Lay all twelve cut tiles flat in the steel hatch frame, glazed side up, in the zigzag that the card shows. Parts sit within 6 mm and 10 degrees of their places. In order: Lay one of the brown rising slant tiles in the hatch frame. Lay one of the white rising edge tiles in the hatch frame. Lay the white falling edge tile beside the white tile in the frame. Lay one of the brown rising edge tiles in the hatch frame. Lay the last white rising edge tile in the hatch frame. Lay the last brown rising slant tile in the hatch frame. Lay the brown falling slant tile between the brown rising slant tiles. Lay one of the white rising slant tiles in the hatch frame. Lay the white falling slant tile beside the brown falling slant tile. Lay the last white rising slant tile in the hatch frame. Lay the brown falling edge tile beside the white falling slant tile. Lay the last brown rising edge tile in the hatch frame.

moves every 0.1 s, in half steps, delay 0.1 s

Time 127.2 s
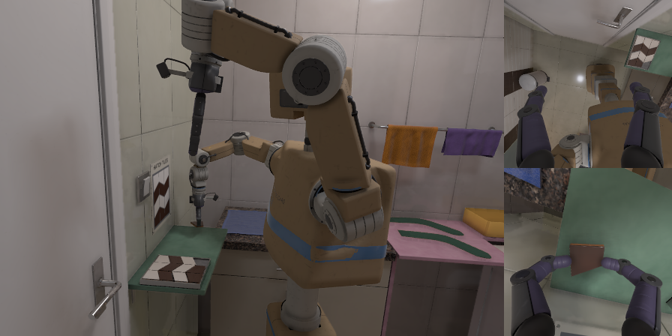C513 R448643574499600500519501402042t500468631i500527630e493551594 L474524402485599497483500599126t500575646i500426647e528489377

R531496362498514499500
R532498360498516499500
R532498360498516499500
R532498360498514499500e423494411
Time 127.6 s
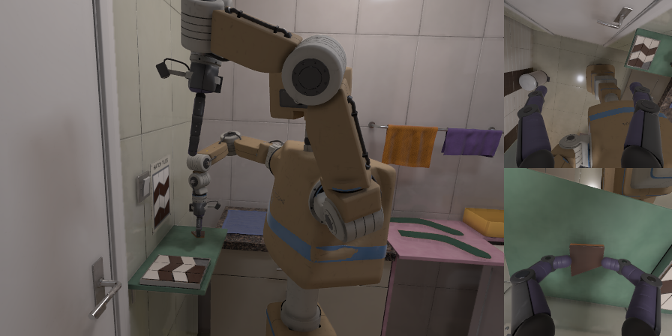C513 R453642546500600501509501400042t500468631i500527630e481551585 L474524401485599497483500599126t500575646i500426647e528489377

R533496359498514499500e424494391
R532496369498514499500e437496393
R529498379498514499500e449488388
R522498408498510499500e466486407
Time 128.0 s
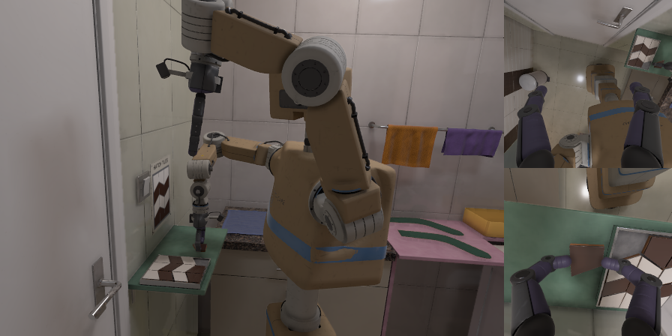C513 R460643514500600500497500400042t500468631i500527630e463549558 L474524401485599497483500599126t500575646i500426647e528490377

R514498440498508499500e481494442
R509500471
hold
hold
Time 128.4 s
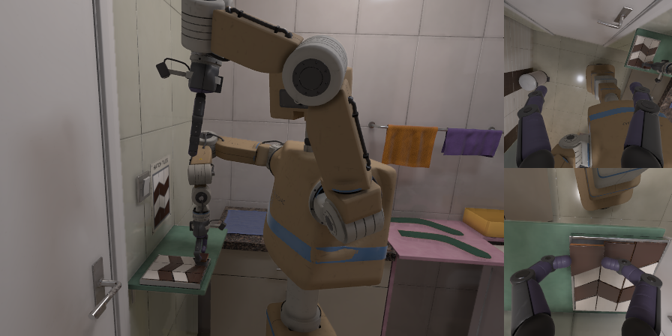C513 R462643503500600500493500400042t500468631i500527630e460548550 L474524401485599498483500599126t500575646i500426647e528489377

R502498501
hold
hold
hold
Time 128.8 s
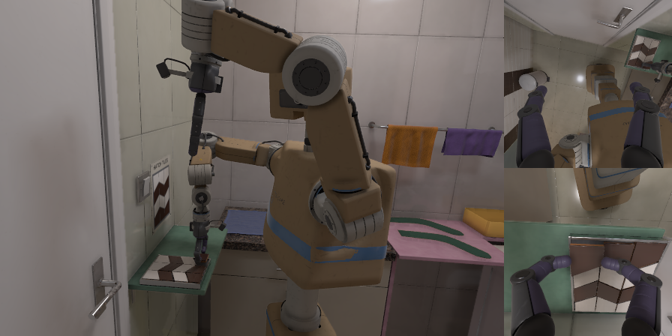C513 R462643503500600500493500400042t500468631i500527630e460548550 L474524401485599497483500599126t500575646i500426647e528489377

hold
R503498504
hold
hold
hold
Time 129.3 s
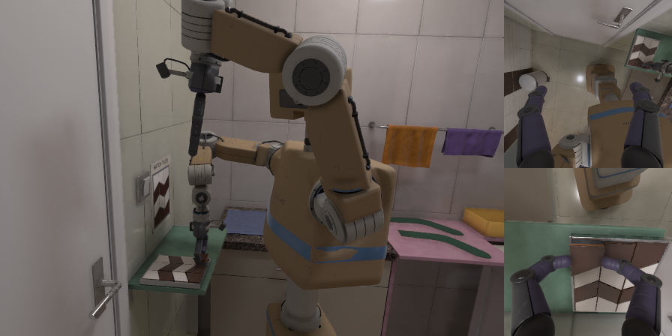C513 R462643503500600500493500400042t500468631i500527630e460549550 L474524401485599497483500599126t500575646i500426647e528489377

R503502499
R501506498502500501500
R501508498
R503508499
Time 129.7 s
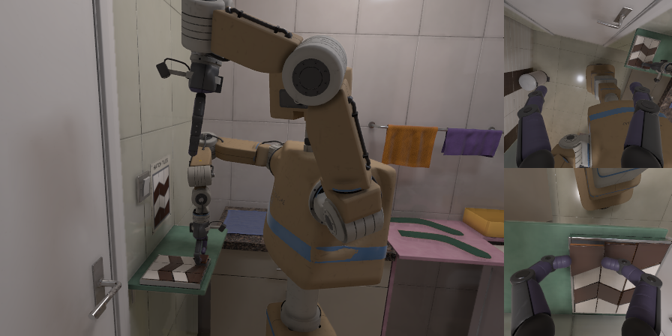C513 R462645503500600500493500400042t500468631i500527630e460550549 L474524401485599497483500599126t500575646i500426647e528489377

R503506499
R502504501t500503499i500495498
R502502501t500501500i500498500
Rt500499502i500501500
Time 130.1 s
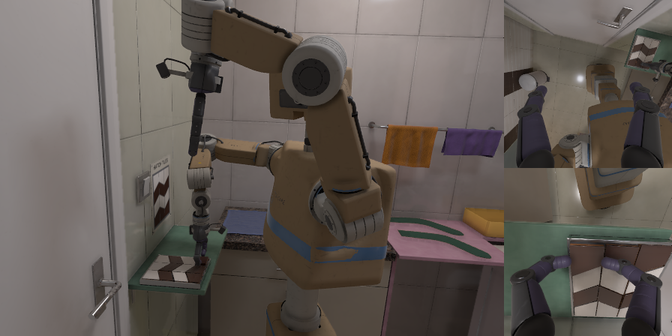C513 R462646503500600500493500400042t500468631i500527630e460551549 L474524401485599497483500599126t500575646i500426647e528489377

R503498499i500502500
Rt500499502i500503500
Rt500501498i500504500
Rt500501497
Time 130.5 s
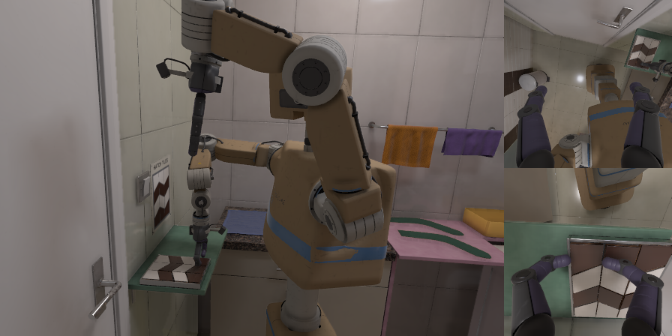C513 R462646503500600500493500400045t500467633i500529631e460551549 L474524401485599497483500599126t500575646i500426647e528489377

hold
R503488499
R504476500t500498503i500507508
R504462500t500493511i500515516
